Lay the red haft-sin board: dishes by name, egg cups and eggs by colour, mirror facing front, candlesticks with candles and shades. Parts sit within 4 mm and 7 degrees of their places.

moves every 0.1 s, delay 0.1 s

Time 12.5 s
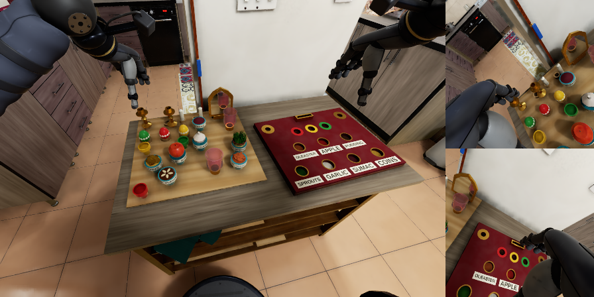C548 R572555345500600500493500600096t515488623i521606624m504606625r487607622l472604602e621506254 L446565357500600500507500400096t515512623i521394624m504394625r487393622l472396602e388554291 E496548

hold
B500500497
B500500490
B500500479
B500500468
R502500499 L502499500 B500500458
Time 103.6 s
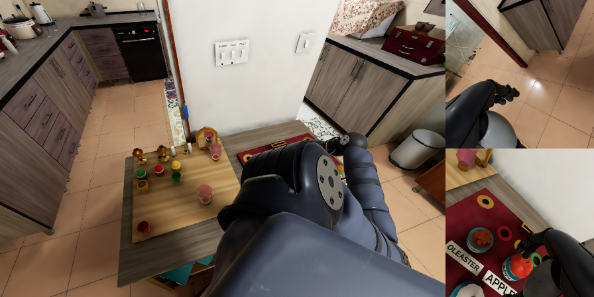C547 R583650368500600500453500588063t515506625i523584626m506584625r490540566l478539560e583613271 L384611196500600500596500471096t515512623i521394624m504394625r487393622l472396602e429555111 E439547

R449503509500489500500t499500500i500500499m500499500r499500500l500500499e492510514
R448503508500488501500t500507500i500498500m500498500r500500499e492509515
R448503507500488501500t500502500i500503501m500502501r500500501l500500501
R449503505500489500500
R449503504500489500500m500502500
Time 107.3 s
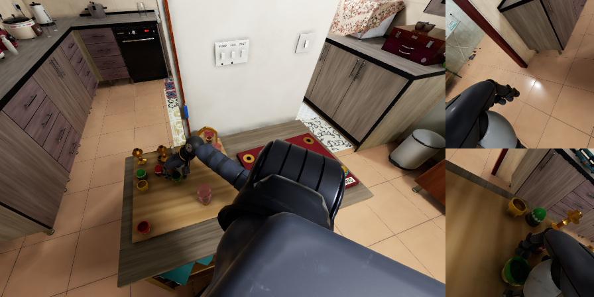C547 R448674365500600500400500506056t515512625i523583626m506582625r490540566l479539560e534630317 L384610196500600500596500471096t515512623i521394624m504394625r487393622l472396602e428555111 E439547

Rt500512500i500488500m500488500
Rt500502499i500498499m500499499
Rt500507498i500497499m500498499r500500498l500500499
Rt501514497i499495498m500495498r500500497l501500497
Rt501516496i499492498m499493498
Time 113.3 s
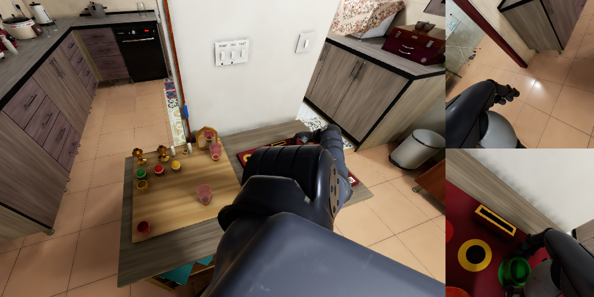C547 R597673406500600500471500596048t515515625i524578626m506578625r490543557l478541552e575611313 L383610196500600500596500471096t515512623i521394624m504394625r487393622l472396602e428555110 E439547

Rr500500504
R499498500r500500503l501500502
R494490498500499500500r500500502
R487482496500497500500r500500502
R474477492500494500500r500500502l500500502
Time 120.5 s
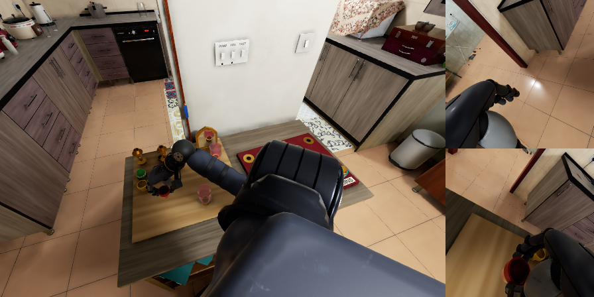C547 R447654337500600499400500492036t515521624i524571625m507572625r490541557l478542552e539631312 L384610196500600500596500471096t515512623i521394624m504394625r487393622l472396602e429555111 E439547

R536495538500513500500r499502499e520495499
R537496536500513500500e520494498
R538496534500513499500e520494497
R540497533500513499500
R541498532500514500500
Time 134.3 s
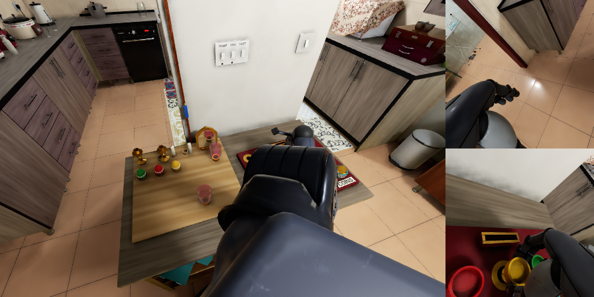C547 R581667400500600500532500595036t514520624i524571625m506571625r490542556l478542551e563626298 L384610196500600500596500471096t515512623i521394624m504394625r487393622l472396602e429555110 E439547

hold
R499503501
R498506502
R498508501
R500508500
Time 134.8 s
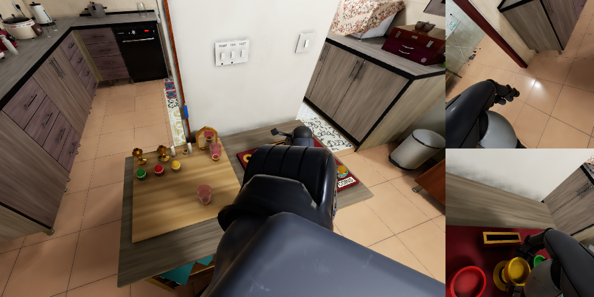C547 R581669401500600500532500595036t515520624i524571625m506571625r490543556l478542551e563626299 L383610196500600500596500471096t515512623i521394624m504394625r487393622l472396602e428555111 E439547

R500509500
R500508500
R500505500
hold
hold
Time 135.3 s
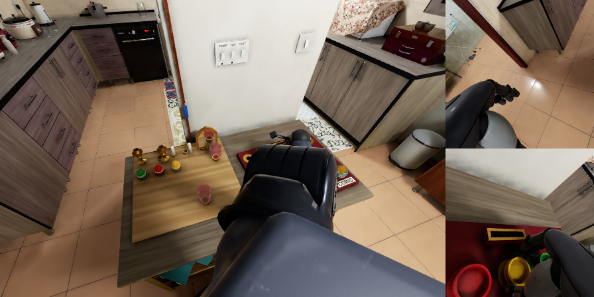C547 R581673401500600500532500595036t515520624i524571625m506571625r490543556l478542551e562627298 L383610196500600500596500471096t515512623i521394624m504394625r487393622l472396602e428555110 E439547

Rt501513498i499493499m500494498
Rt500504500i500498500m500498500
Rt500499500i500501500m500501500
Rt500498500i500502500m500502500
Rt500497500i500504500m500503500
Rt500496500i500504500m500504500
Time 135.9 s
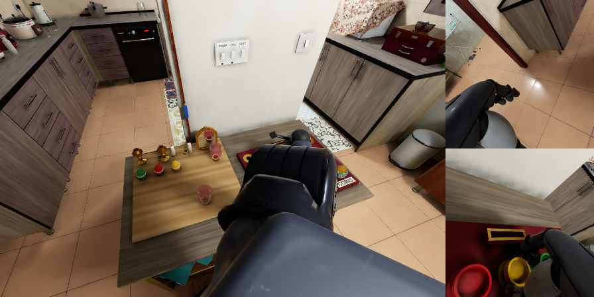C547 R581673401500600500532500595040t514518624i524573626m506573626r490543556l478542551e562627299 L383610196500600500596500471096t515512623i521394624m504394625r487393622l472396602e428555111 E439547

Rt500494500i500508500m500508500r500498504l500499504
Rl500499503
Rr500498507l501498506
Rt501499500l500500503
R500498500r500500504l500501503
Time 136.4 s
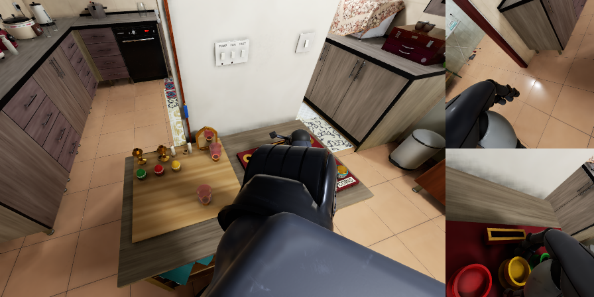C547 R581673401500600500532500595054t514512624i524581626m506581626r490541561l478540555e562627299 L383610196500600500596500471096t515512623i521394624m504394625r487393622l472396602e428555111 E439547

R497488499500499500500r500500502l500500502
R492477499500498500500r500500502
R480469496500495500500r500500502
R467467494500492501500r500500502l501500501
R457472492500490501500l501500501
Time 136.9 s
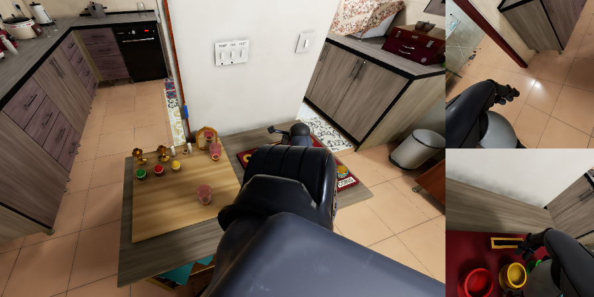C547 R574662399501600500526500597054t515512624i524581626m506582626r490541565l478540558e563627297 L383610196500600500596500471096t515512623i521394624m504394625r487393622l472396602e428555110 E439547

R452479491500489500500
R449485491500489500500l500499501
R448489492500488501500
R448491491499488501500
R448493490499488500500
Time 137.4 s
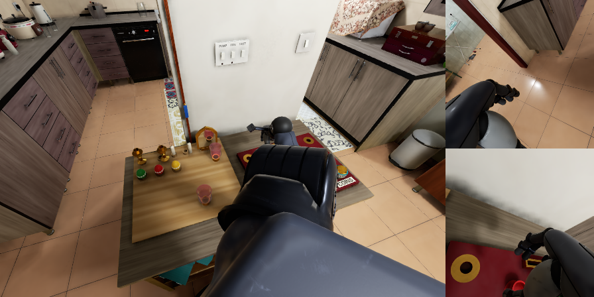C547 R547652395500600500505500600054t515512624i524581626m506582626r490541566l478539560e560629295 L384610196500600500596500471096t515512623i521394624m504394625r487393622l472396602e428555111 E439547

R447495491500488500500
R447496491500488501500
R447495491500488501500
R448496491500487500500
R447497491500487500500
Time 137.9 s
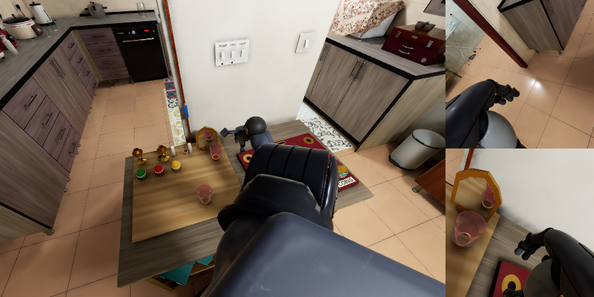C547 R517649389500600501482500598054t515512624i524581626m506582626r490541566l478539560e554631298 L384610196500600500596500471096t515512623i521394624m504394625r487393622l472396602e428555111 E439547

R447497490499488501500
R447497491499488501500
R447498491500488500500
R448499491500488500500
R448500491500488501500
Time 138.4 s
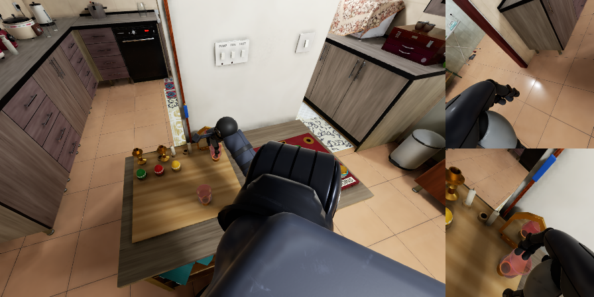C547 R488648384501600500459500591054t515512624i524581626m506582626r490541566l478539560e545632305 L384610196500600500596500471096t515512623i521394624m504394625r487393622l472396602e428555110 E439547

R447500490500488501500
R447501490500488501500
R447501491500487500500e470499510
R447502491500487500500e468498510
R447502490500488501500
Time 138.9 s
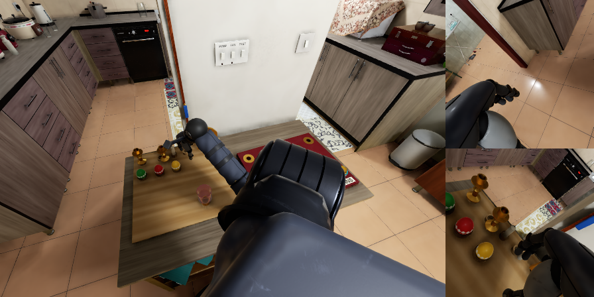C547 R458649379501600500439500579054t515512624i524581626m506582626r490541566l478539560e530633312 L383611196500600500596500471096t515512623i521394624m504394625r487393622l472396602e428555110 E439547

R447503490500488501500
R448504491500488501500
R448505491500488501500
R448508491500488500500
R449511491500488500500
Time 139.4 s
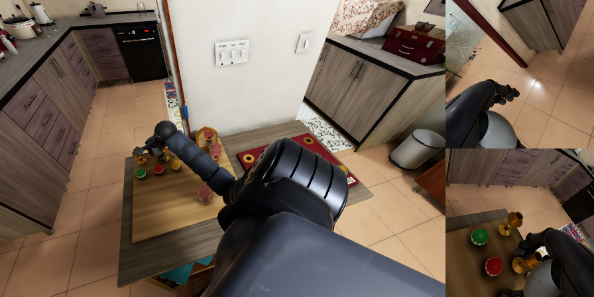C547 R429651374500600500422500563054t515512624i524581626m506582626r490541566l478539560e512630317 L383611196500600500596500471096t515512623i521394624m504394625r487393622l472396602e428555110 E439547

R451517491500489501500
R456521492500490501500
R470523494500493501500
R486521497500497501500
R496514498
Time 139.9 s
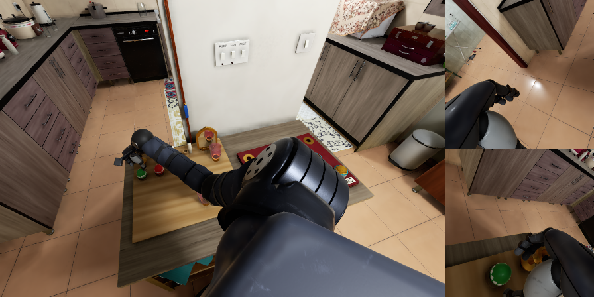C547 R407662370501600500412501548054t515512624i524581626m506582626r490541566l478539560e496624319 L384611196500600500596500471096t515512623i521394624m504394625r487393622l472396602e429555111 E439547

hold
hold
hold
R500512501
R500523501
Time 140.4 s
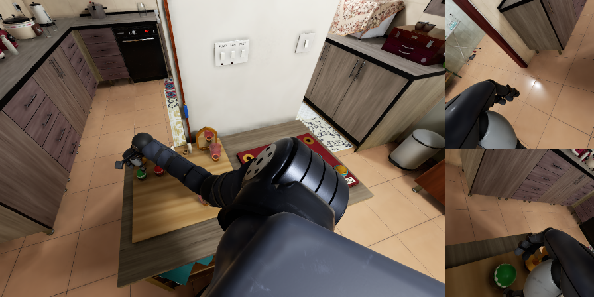C547 R406664369500600500412500548054t515512624i524581626m506582626r490541566l478539560e496624318 L383611196500600500596500471096t515512623i521394624m504394625r487393622l472396602e428555111 E439547

R500526500
R500523500
R500514500
hold
hold
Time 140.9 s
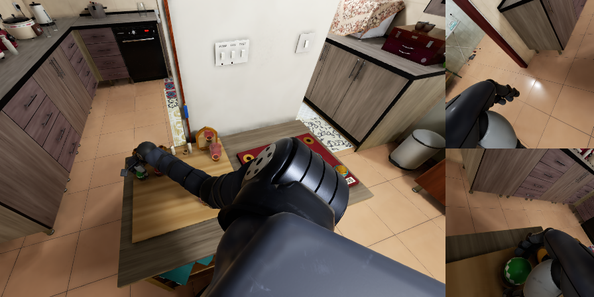C547 R406675369500600500412500548054t515512624i524581626m506582626r490541566l478539560e495625317 L384611196500600500596500471096t515512623i521394624m504394625r487393622l472396602e429555110 E439547

hold
Rt500504500i500496500m500495500
Rt500512500i500488500m500488500
Rt500512500i500488500m500487500
Rt500511500i500494500m500494500
Rt500499500
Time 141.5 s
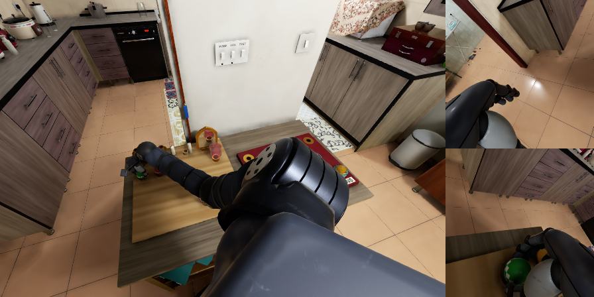C547 R406675369500600500412500548036t515521625i524571626m506571626r490541566l478539560e495625317 L384611196500600500596500471096t515512623i521394624m504394625r487393622l472396602e429555110 E439547

Rt500504499i499497499m500497498r500500499l501500499
Rt501510497i499493498m500494497r500500497l501500497
Rt501515496i499493498m500493497
R500498500t501514497m500494498r500500497l501500497
R501488500t501514498i499493499m500493499r500500497l501500497
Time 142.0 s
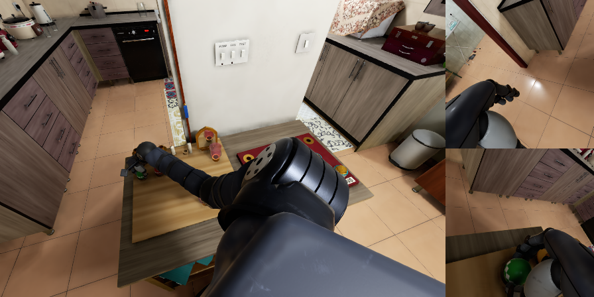C547 R406675369500600500412500548034t515521624i524570625m506570625r490540564l479539557e495625317 L384611196500600500596500471096t515512623i521394624m504394625r487393622l472396602e429555110 E439547

R503476500
R514467503500502500500t501514497r500500497l500500498
R527463505500504500500m500493498r500500497l500500498
R538466507500506500500
R545473509500507500500r500501497l500501498
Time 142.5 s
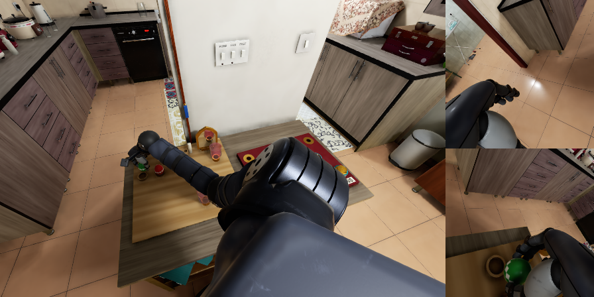C547 R414660371500600500414499551034t515521624i524570625m506570626r490540559l479539553e501626318 L384611196500600500596500471096t515512623i521394624m504394625r487393622l472396602e429555111 E439547

R548479509500507500500
R550483510499508499500e531506498
R552486510499508499500
R552488510499508500500r499501499l500501499
R552489510500508500500
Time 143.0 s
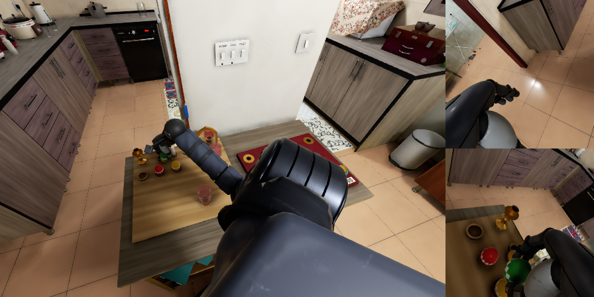C547 R441649376500600500423500564034t515521624i524570625m506570626r490541557l479540552e519630318 L384611196500600500596500471096t515512623i521394624m504394625r487393622l472396602e429555110 E439547

R553490510500508499500
R552492510500508499500r500502499l500501500
R552493510500508499500
R552493510499508500500
R552493510499508500500
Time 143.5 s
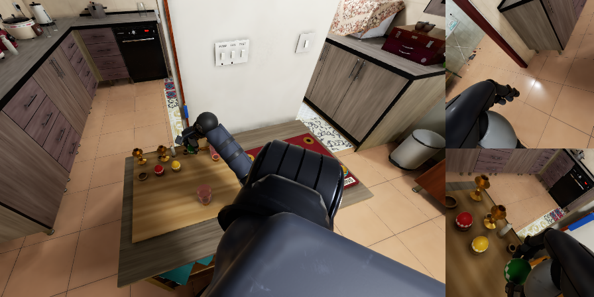C547 R470644382500600500434500575034t515521624i524570625m506570626r490543556l478542551e537630315 L384611196500600500596500471096t515512623i521394624m504394625r487393622l472396602e428555110 E439547

R553494510500509499500
R553496511500509499500e522498488
R552497510500508500500e520498488
R552498510500508500500e520497488
R552498510500508499500
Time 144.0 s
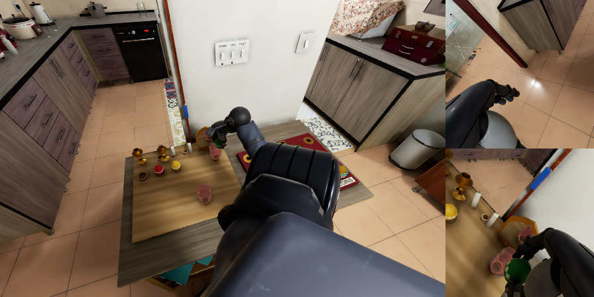C547 R500642387499600500447500585034t515521624i524570625m506570626r490543556l478542551e551629308 L384610196500600500596500471096t515512623i521394624m504394625r487393622l472396602e428555110 E439547

R553499510500508499500
R553501510500508500500
R553502510500509500500
R552503510500509499500
R552504510500508499500
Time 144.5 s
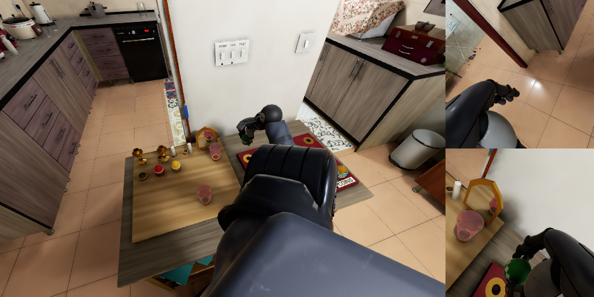C547 R529642393499600500461500592034t515521624i524570625m506570626r490543556l478542551e561626303 L383610196500600500596500471096t515512623i521394624m504394625r487393622l472396602e428555110 E439547

R552504510500508499500
R552505510500508500500
R553506510500508500500
R553506510500509499500
R552508510500509499500
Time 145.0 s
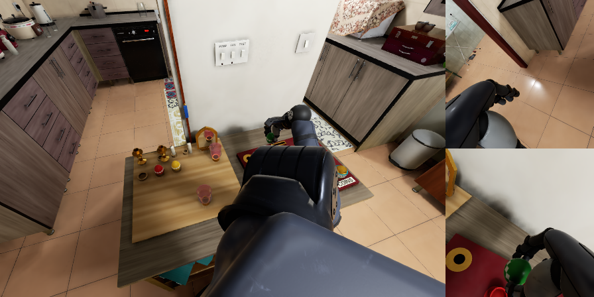C547 R559645399500600500476500597034t515521624i524570625m506570626r490543556l478542551e568623301 L383611196500600500596500471096t515512623i521394624m504394625r487393622l472396602e428555110 E439547

R551510510501508500500
R551512510501508500500
R550515510500508499500
R547520509500507499500
R541524508500507499500
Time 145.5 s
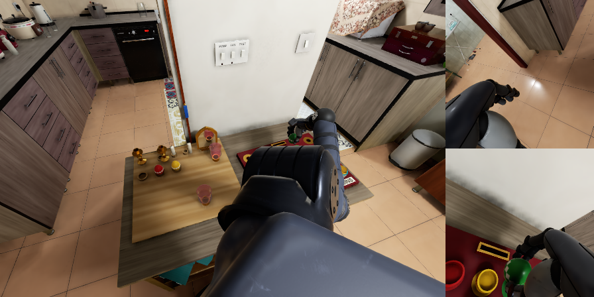C547 R587652404499600500491500600034t515522624i524570625m506570626r490543556l478542551e573618304 L383610196500600500596500471096t515512623i521394624m504394625r487393622l472396602e428555111 E439547

R528525505500505499500
R514522503
R505513501
hold
hold
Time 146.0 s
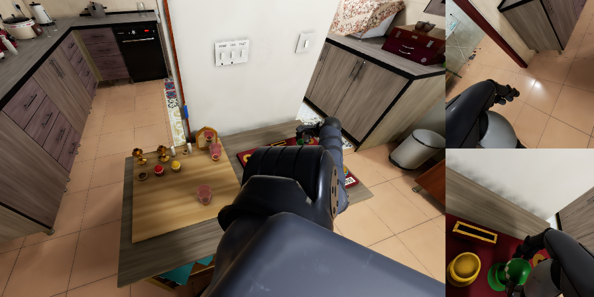C547 R598662406500600500497500600034t515522624i524570625m506570626r490543556l478542551e573616308 L383610196500600500596500471096t515512623i521394624m504394625r487393622l472396602e428555110 E439547

hold
R499505501
R498509502
R498511501
R499510500
